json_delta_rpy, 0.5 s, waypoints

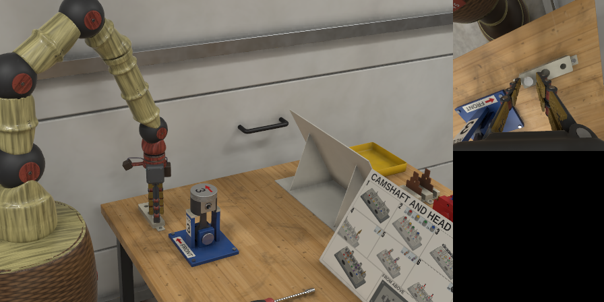R 433 108 43, 1 -1 -100, 34 94 -1, 37. Base. Camera -174 -1505 1092, 42 80 -44, 89 -45 2

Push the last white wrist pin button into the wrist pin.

{"arm": {"position": {"x": 0.2, "y": 0.3, "z": 0.3}, "grip": 0.09}, "base": {"forward": 0.0, "left": -0.1, "turn_left": 0.0}}
